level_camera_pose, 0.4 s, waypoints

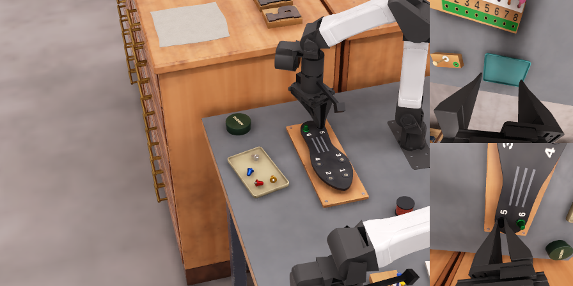R 208 1218 1460, -1 100 0, -84 -1 -54, 12. L 207 1160 780, -1 100 4, 20 4 -98, 75. Camera 2048, -4 66 75, 100 6 0
R552804615499600500416499446012 L552790445499600504520504402075

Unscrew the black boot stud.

R552804615499600500487500401002
